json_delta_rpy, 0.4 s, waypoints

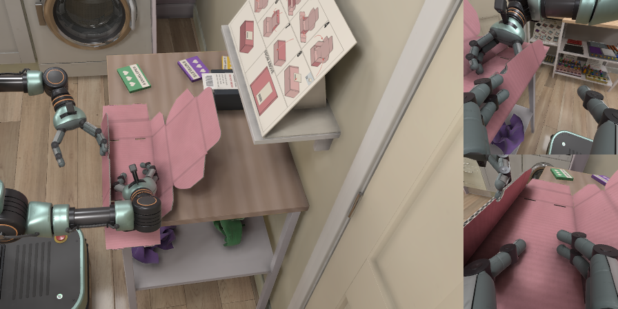R 430 -50 820, -9 89 -45, 97 19 17, 42, tips 0 -29 145, 12 30 146, -12 30 147. L 296 2 856, 27 -90 -35, -96 -29 0, 100, tips 0 61 146, 12 -59 147, -12 -53 147. Base. Camera 421 -941 1967, 20 62 -76, 98 -19 10

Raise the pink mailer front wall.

{"right": {"position": {"x": -1.6, "y": -1.5, "z": -13.8}, "rotation": {"roll": -1.1, "pitch": -1.1, "yaw": -0.3}, "grip": 0.43, "thumb": {"thumb_x": 0.0, "thumb_y": -12.1, "thumb_z": 2.0}, "index": {"index_x": 0.0, "index_y": 0.4, "index_z": 0.1}, "middle": {"middle_x": 0.0, "middle_y": 0.1, "middle_z": -0.7}}, "left": {"position": {"x": -12.4, "y": 1.4, "z": -3.2}, "rotation": {"roll": -4.9, "pitch": -1.6, "yaw": 0.9}, "grip": 0.63, "thumb": {"thumb_x": 0.0, "thumb_y": -13.5, "thumb_z": 0.0}, "index": {"index_x": 0.0, "index_y": 11.0, "index_z": -0.3}, "middle": {"middle_x": 0.0, "middle_y": 8.4, "middle_z": -0.9}}, "base": {"forward": -0.1, "left": -0.1, "turn_left": 0.0}}
